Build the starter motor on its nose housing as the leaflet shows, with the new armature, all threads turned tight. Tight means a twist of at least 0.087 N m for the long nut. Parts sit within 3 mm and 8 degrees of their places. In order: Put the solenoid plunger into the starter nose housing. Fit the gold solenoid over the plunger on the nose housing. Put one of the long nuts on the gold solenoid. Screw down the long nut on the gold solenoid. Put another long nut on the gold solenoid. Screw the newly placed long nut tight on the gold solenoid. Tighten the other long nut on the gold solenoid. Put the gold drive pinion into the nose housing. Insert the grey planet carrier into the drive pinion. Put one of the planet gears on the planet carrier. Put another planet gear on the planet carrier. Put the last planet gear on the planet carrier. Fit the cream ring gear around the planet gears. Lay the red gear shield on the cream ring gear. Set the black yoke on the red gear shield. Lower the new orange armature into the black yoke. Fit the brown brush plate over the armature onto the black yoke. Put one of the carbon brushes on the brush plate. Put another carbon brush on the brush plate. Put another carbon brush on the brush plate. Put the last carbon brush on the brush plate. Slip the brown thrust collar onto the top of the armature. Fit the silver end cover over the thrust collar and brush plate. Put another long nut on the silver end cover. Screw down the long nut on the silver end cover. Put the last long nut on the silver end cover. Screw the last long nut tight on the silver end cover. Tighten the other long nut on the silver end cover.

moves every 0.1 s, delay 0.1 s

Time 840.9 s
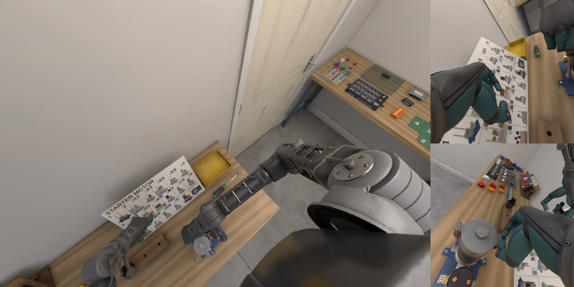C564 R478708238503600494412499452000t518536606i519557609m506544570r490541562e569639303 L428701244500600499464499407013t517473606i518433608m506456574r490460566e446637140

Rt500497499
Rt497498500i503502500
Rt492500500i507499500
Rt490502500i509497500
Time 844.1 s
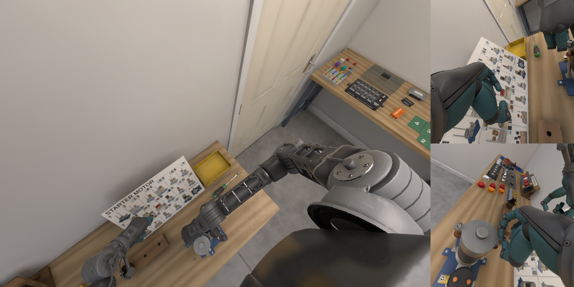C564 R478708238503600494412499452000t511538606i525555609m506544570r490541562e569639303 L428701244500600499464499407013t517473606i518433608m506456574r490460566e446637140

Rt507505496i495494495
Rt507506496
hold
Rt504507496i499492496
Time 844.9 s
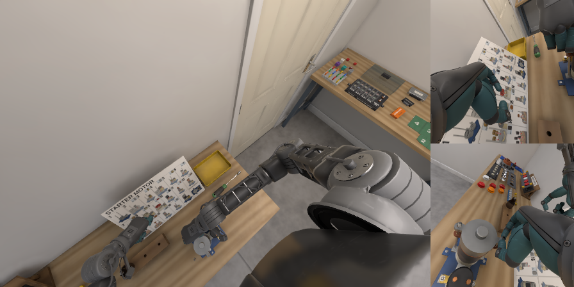C564 R478708238503600494412500452002t519535605i518559608m506544570r490541562e569639303 L428701244500600499464499407013t517473606i518433608m506456574r490460566e446637140

Rt496499500i504502500
Rt492501500i508499500
Rt490502500i509496500
Rt493503500i505495500
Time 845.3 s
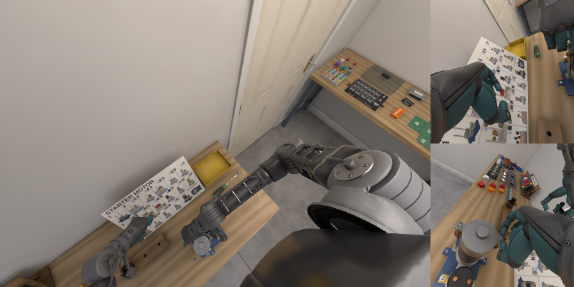C564 R478708238503600494412500452002t511535605i526559608m506544570r490541562e569639303 L428701244500600499464499407013t517473606i518433608m506456574r490460566e446637140

Rt498505500i500494499
Rt504507499i496492498
Rt506508498i495492497
Rt506505499
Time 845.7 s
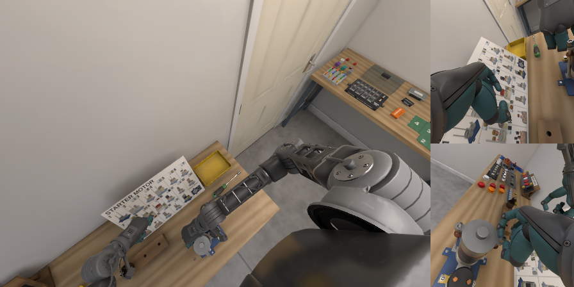C564 R478708238503600494412499452000t509539605i526554608m506544570r490541562e569639303 L428701244500600499464499407013t517473606i518433608m506456574r490460566e446637140

hold
Rt507505497i496494496
hold
Rt507505496i496494495
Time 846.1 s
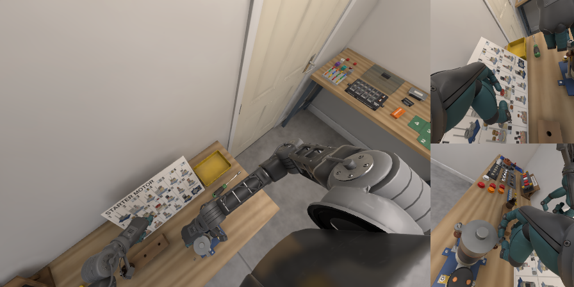C564 R478708238503600494412499452000t512538606i524555609m506544570r490541562e569639303 L428701244500600499464499407013t517473606i518433608m506456574r490460566e446637140

Rt507506496i496493495
hold
Rt505507496
Rt504508496i500492496
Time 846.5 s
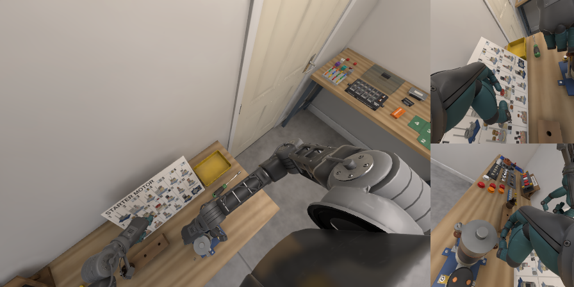C564 R478708238503600493412499452000t517536606i519556609m506544570r490541562e569639303 L428701244500600499464499407013t517473606i518433608m506456574r490460566e446637140

Rt502499499i499501499
Rt502498499i499504499
Rt501497499i499504499
Rt497498500i502502500
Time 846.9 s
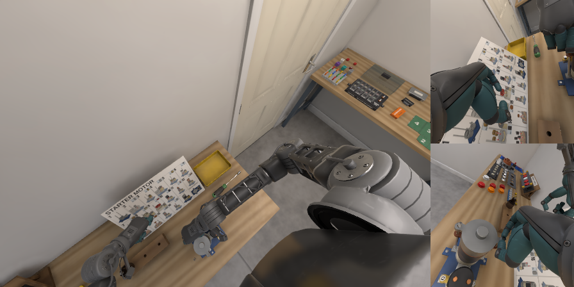C564 R478708238503600494412500452003t519534605i518560608m506544570r490541562e569639303 L428701244500600499464499407013t517473606i518433608m506456574r490460566e446637140

Rt493500500i506500500
Rt490502500i509497500
Rt491503500i507496500
Rt496504500i502495500
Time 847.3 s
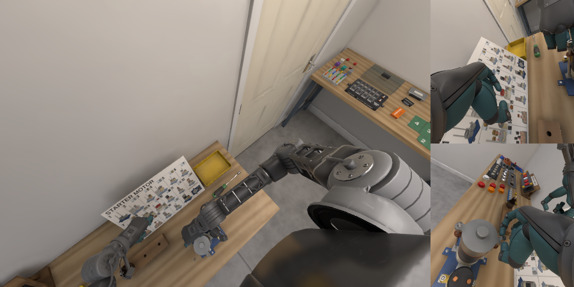C564 R478708238503600494412500452001t509535605i527558608m506544570r490541562e569639303 L428701244500600499464499407013t517473606i518433608m506456574r490460566e446637140

Rt503506499i498493498
Rt506508498i495491497
Rt507506498
hold
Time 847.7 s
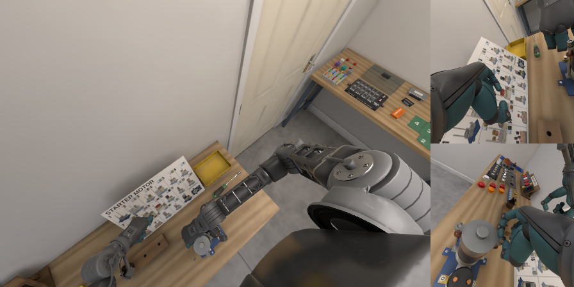C564 R478708238503600493412499452000t510539606i526554609m506544570r490541562e569639303 L428701244500600499464499407013t517473606i518433608m506456574r490460566e446637140

Ri496494496
Rt506505497
hold
hold
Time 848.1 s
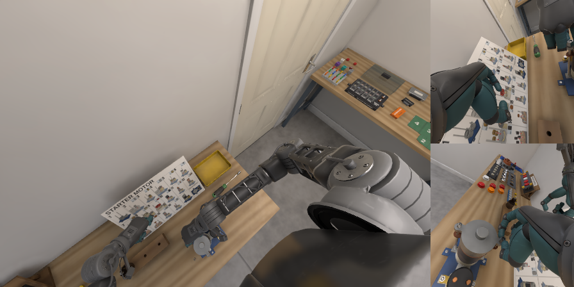C564 R478708238503600494412499452000t512537606i525555609m506544570r490541562e569639303 L428701244500600499464499407013t517473606i518433608m506456574r490460566e446637140

Rt505506496i496494495
Rt505506496
Rt505507496
Rt503507496
